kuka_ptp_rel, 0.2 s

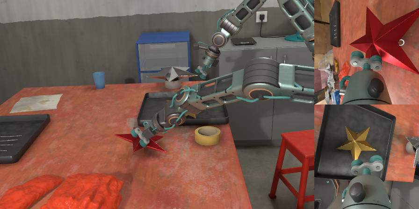R joints 147 1 -32 111 -20 -9 136, 563 -440 174, 46 -14 -88, 40 -85 34, 40. L joints 104 -2 42 57 20 4 59, 805 1 74, 73 -27 -62, -61 15 -78, 0. Torso joints 508. Camera 613 1114 639, 10 -93 -36, -99 -8 -7

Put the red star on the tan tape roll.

R: PTP_REL {A1 -0.06, A2 -0.01, A3 0.03, A4 -0.08, A5 0.02, A6 -0.04, A7 0.04}
L: PTP_REL {A1 3.97, A2 0.99, A3 1.36, A4 4.83, A5 2.03, A6 1.29, A7 1.62}
